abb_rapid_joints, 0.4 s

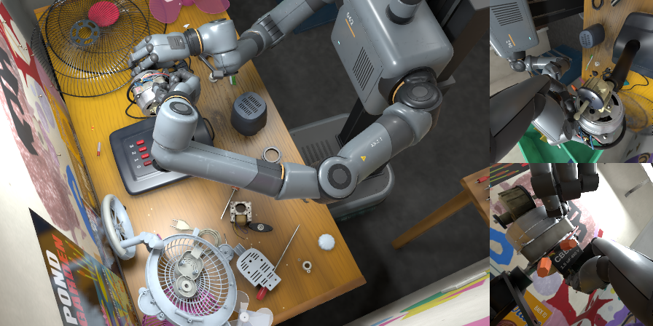R joints 33 12 -23 110 -27 -55 30, 678 -88 394, 84 -8 -54, 54 18 82, 0, tips 15 43 123, 24 48 124, 6 48 121, -14 43 56. L joints 84 44 -55 56 -44 89 12, 625 -5 440, 39 -84 -38, 87 21 44, 0, tips 18 -36 107, 25 -54 108, 6 -44 72, -13 -40 64. Torso joints 594. Base. Camera 676 587 1384, -16 -35 -93, -94 33 4
T_ROB_R: MoveAbsJ [33.1,12.2,-23.5,110.3,-26.6,-54.6,30.0], vmax, fine, tool0;
T_ROB_R: g_MoveTo 0.0;
T_ROB_R: Set_thumb [15.0,42.8,122.6];
T_ROB_R: Set_index [23.6,48.5,124.2];
T_ROB_R: Set_middle [5.6,47.5,121.3];
T_ROB_R: Set_ring [-13.6,43.2,56.2];
T_ROB_L: MoveAbsJ [84.2,44.1,-54.9,56.1,-44.3,88.5,12.0], vmax, fine, tool0;
T_ROB_L: g_MoveTo 0.0;
T_ROB_L: Set_thumb [18.0,-35.9,107.0];
T_ROB_L: Set_index [24.5,-53.6,108.5];
T_ROB_L: Set_middle [5.6,-43.7,72.3];
T_ROB_L: Set_ring [-13.1,-40.0,64.4];
Set_torso [594.5];
Set_base [0.0,0.0,0.0];

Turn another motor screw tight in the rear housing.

T_ROB_R: MoveAbsJ [33.1,12.2,-23.6,110.4,-26.5,-54.6,29.9], vmax, fine, tool0;
T_ROB_R: g_MoveTo 0.2;
T_ROB_R: Set_thumb [20.0,69.1,110.3];
T_ROB_R: Set_index [21.6,24.4,110.8];
T_ROB_R: Set_middle [5.6,39.7,116.1];
T_ROB_R: Set_ring [-13.4,42.6,56.5];
T_ROB_L: MoveAbsJ [81.3,50.8,-53.0,69.8,-53.2,77.7,4.7], vmax, fine, tool0;
T_ROB_L: Set_thumb [18.7,-43.9,103.2];
T_ROB_L: Set_index [24.5,-46.1,104.3];
T_ROB_L: Set_middle [5.6,-43.8,67.6];
T_ROB_L: Set_ring [-13.2,-40.2,59.6];
Set_base [-0.1,0.0,0.0];
